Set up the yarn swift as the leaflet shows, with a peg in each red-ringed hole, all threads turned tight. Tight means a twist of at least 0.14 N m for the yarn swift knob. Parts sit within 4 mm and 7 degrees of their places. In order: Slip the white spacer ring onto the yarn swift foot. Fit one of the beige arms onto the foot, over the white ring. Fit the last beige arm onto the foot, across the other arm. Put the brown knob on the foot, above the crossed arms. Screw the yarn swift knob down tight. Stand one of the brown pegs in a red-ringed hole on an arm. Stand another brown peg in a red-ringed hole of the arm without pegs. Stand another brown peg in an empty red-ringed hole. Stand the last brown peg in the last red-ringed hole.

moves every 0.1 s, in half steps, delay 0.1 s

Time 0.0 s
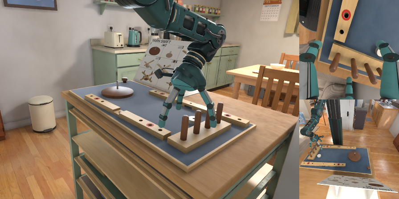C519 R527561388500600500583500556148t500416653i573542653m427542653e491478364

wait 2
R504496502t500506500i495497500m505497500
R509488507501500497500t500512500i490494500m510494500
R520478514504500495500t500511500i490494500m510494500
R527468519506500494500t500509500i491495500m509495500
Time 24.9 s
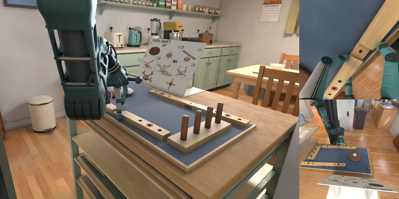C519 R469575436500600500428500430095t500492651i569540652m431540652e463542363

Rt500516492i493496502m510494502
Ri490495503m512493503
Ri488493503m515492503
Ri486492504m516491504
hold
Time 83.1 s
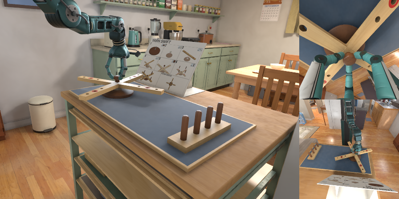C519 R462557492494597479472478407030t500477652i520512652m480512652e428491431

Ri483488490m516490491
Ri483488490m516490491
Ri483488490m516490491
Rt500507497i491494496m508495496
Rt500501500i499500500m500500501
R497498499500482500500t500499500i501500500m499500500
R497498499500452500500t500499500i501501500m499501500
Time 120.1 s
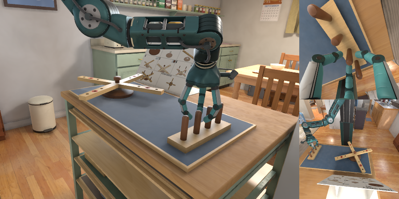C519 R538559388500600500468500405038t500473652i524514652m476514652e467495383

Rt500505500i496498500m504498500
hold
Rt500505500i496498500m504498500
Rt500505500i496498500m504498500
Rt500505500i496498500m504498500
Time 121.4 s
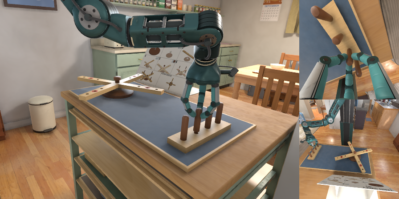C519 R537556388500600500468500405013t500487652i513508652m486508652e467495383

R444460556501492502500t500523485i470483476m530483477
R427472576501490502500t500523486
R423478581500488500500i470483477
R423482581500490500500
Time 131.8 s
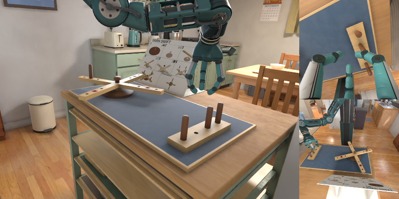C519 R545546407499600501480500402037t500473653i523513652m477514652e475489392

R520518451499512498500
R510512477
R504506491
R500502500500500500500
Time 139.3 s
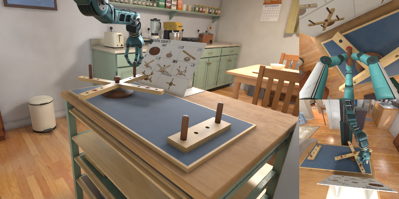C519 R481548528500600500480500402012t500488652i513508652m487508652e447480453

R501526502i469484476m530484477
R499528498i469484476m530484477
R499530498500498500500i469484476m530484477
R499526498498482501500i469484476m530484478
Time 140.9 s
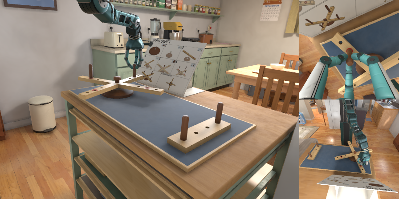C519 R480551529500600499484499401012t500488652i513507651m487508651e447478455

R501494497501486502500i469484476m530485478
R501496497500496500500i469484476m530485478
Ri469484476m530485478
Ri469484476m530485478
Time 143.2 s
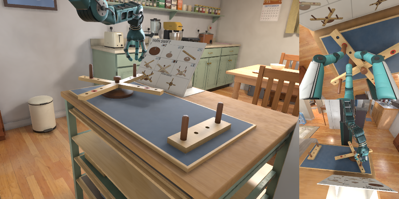C519 R483538520500600500492500400036t500474652i522513652m477513652e447487447

R534484388498508501500t500499500
R534490388498506501500
R534494388498506501500
R537498388498508501500
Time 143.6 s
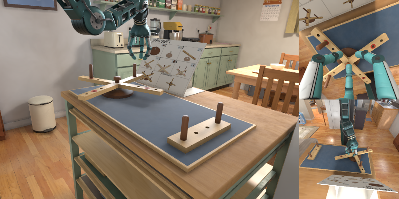C519 R490533498500600500487500401038t500473652i523514653m476514653e447497432

R536502387498508501500
R536504387498508501500
R534504388498508501500
R535506389498508501500
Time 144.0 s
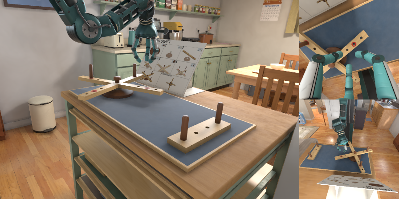C519 R497533475500600500481500402038t500473652i523514653m476514653e447503419

R535508389498506501500
R535508389498506501500
R534510388500508500500
R534510388500508500500
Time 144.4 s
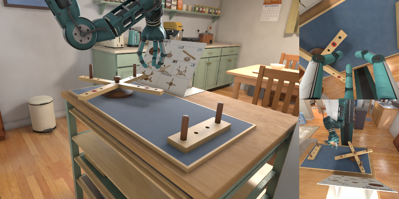C519 R504534452500600500477500403038t500473652i523514653m476514653e447506409

R535512389497508499500
R534512392497508499500
R533516390498508501500
R535516389500506500500
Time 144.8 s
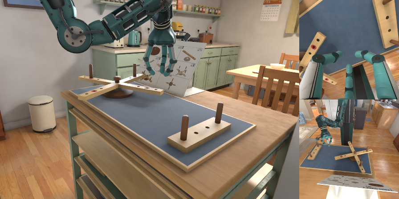C519 R511537429500600500471500404038t500473652i523514653m476514653e447507400

R535516389500506500500
R535518389498508501500
R533520390497508499500
R534520392497508499500
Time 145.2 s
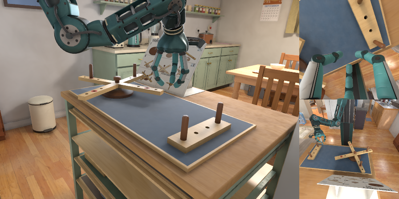C519 R518540406499600501466500406038t500473652i523514653m476514653e451506392

R533524395499506498500
R530524406500506500500
R521524428
R514520452497504499500
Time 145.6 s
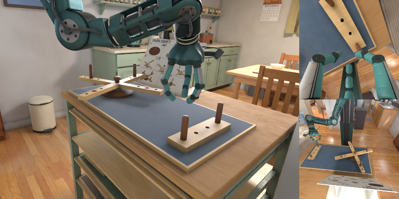C519 R525545385500600501462500408038t500473652i523514653m476514653e456502383

R506514477
R503506492
R501502502500500500500
hold
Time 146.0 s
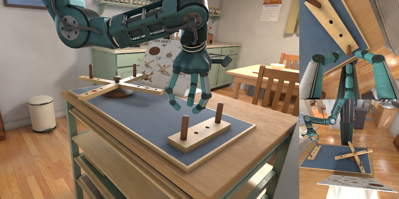C519 R527548378500600500460500408038t500473652i523514653m476514653e457501381

hold
hold
hold
hold
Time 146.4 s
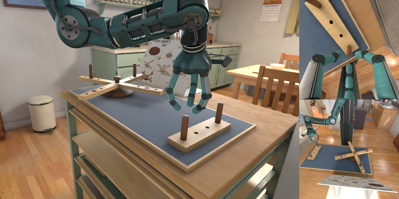C519 R527548378500600500460500408038t500473652i523514653m476514653e458501381

R498500501
R498500501
hold
hold
R497518499
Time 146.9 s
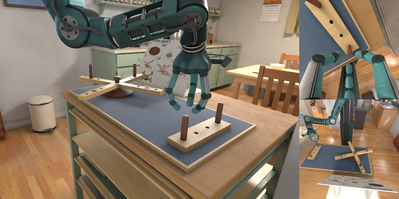C519 R527548378500600500460500408038t500473652i523514653m476514653e457501381

R495536498
R495546498
R500540500
R500532500
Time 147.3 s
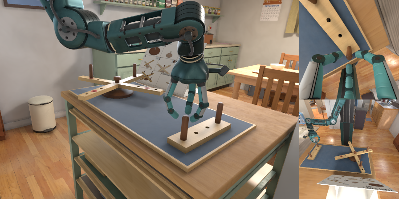C519 R526555378499600500460500408038t500473652i523514653m476514653e456502381

R500520500
R500510500
hold
hold
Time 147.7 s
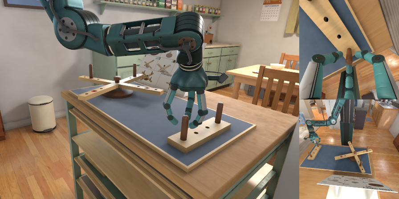C519 R526559378499600500460500408038t500473652i523514653m476514653e456502381

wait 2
Rt500503500i497499500m503499500
Rt500505500i496497500m504497500
Rt500505500m505497500
Rt500505500i495497500m505497500
Rt500505500i495497500m505497500
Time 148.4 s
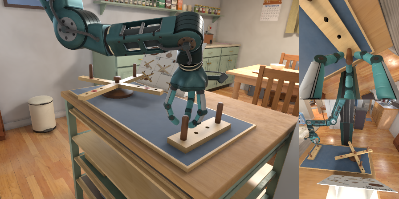C519 R526559378500600500460500408030t500477652i520512653m480512653e456502381

Rt500505500i495497500m505497500
Rt500505500i495497500m505497500
Rt500505500i495497500m505497500
Rt500501500i499499500m501499500
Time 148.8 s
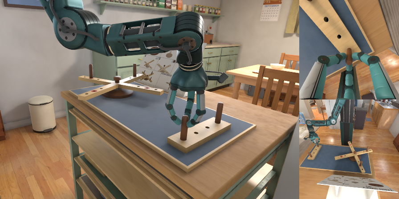C519 R526559378500600500460500408017t500483653i515509653m485508653e456502381

R500496500t500509495i487492492m513493492
R498476501500498500500t500519489i475486483m524486483
R494454505t500526484i468482474m531482474
R468448530500496500500t500524485i469482475m530483476
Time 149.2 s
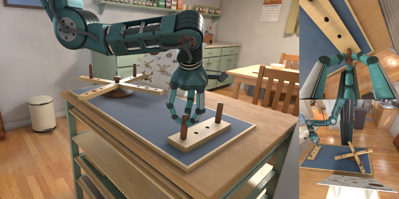C519 R526557378500600500460500408013t500485652i513508652m488507652e456502381

R436458556500494500500
R418472572500492500500
R412480577500492500500
R413484579501492502500
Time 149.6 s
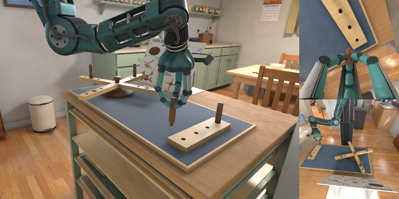C519 R516548387500600500464500407012t500486651i513507652m488507651e447507386

R414488576501492502500
R415490576501492502500
R415490576500492500500
R414490578502492499500
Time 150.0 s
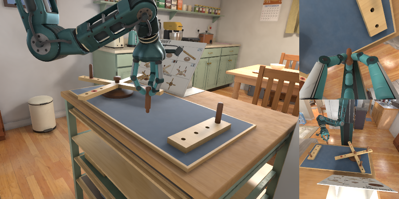C519 R498545403500600500469500405012t500486651i513507652m488507651e431512392

R413490579503492501500
R414490577501492502500
R414490577501492502500
R415492576501492502500
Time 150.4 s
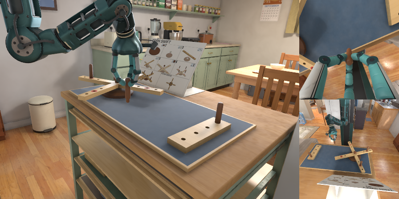C519 R480543419501600500475500403012t500486651i513507652m488507651e416513393

R414494576503492501500
R414494578503492501500
R414492578501492502500
R416492577500492500500
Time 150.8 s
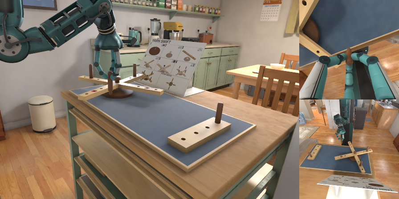C519 R462542435501600500480500402012t500486651i513507652m488507651e407513388

R419494574502492499500
R432496560503494501500
R451498544501496502500
R473500525501498502500
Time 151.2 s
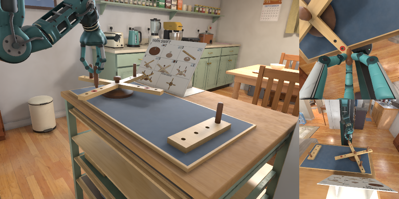C519 R446540450501600500486500401012t500486651i513507652m488507651e409513384

R488502511
R496504502
R497504499
R497504499
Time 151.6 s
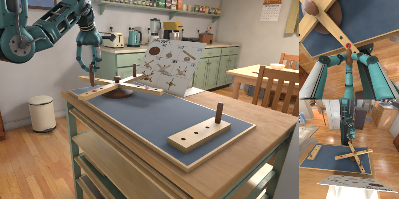C519 R442541453501600500486500401012t500486651i513507652m488507651e410513384

hold
R500502500
hold
hold
hold
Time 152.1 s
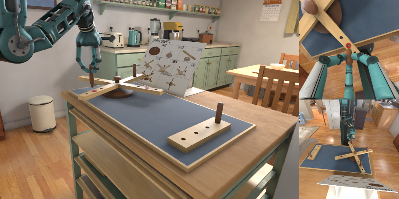C519 R442541453500600500486500401012t500486651i513507652m488507651e410513384

Ri470482475m529483478
R500502500
R504508503
R507514505
R508516507
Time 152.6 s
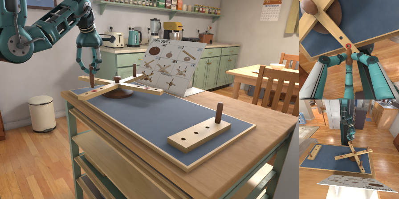C519 R442542453500600500486500401012t500486651i513507652m488507651e410513384

R505514506
R503514501
R500516500
R498518496
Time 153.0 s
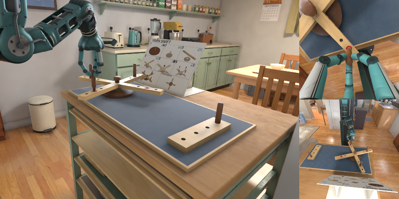C519 R443546454500600500486500401012t500486651i513507652m488507651e410513384

R497522495
R497524495
R498526496
R498526496
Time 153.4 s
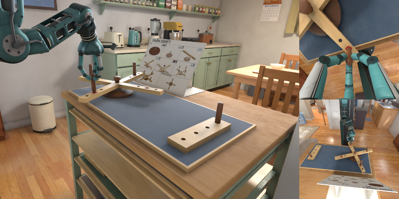C519 R443550454501600501486501401012t500486651i513507652m488507651e408512382

R499524498500492500500
R499516498498456501500
R498512496496418500500
R500512500497396499500
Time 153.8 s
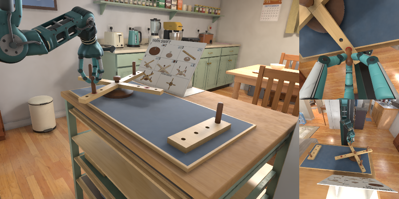C519 R443552453501600501506501400012t500486651i513507651m488507651e408512382

R500510500498392501500
R500510500498394501500i470482476
R500508500496406502500
R498500501496452502500
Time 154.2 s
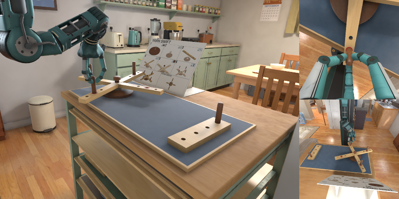C519 R443552453502600501571500430012t500486651i513507651m488507651e413513391

R499490503497504504500
R501490502499532503500
R502488504500536500500
R501492502500524500500
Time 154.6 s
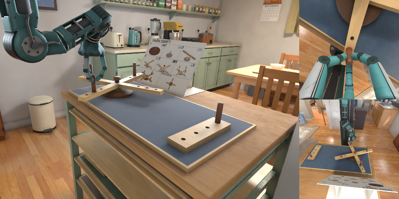C519 R443551454500600500570500429012t500486651i513507651m488507652e415513393

hold
hold
hold
hold
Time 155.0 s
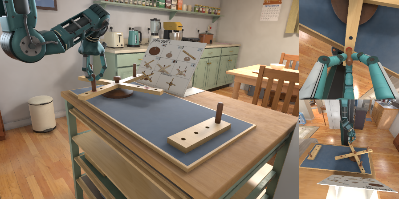C519 R443550454500600500565500424012t500486651i513507651m488507651e414513392

Rt500518490i477485484m523487485
R500500500500498500500t500506497i491495496m508495496
Rt500499500i501500500m499500500
R500496500500500500500t500499500
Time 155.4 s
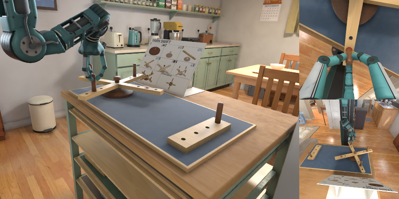C519 R443550454500600500565500424014t500484651i513508652m487507652e414513392

R502476499t500499499i501501499m499501499
R507454501500504500500t500499499i501501499m499501499
R531446511500516500500t500495500i505503500m494503500
R556452521500528500500t500489501i508505501m490506501
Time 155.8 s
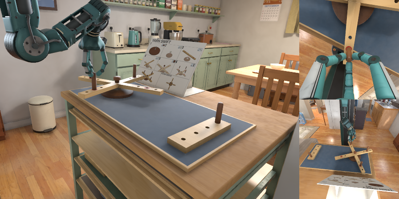C519 R444544454500600501563500423018t500482651i516509651m485508651e416513394

R574464525500536500500t500492501m492505501
R582476523500538500500
R585486517500540500500
R587490511500540500500
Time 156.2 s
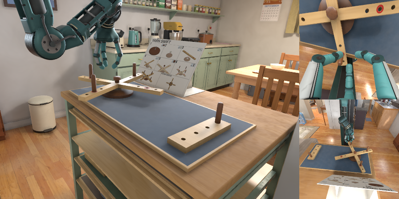C519 R459537459500600500542500409037t500473652i523513653m477513652e424512402

R588492504499540498500
R590494500499538498500t500499500
R592496495500538500500
R592498491500538500500
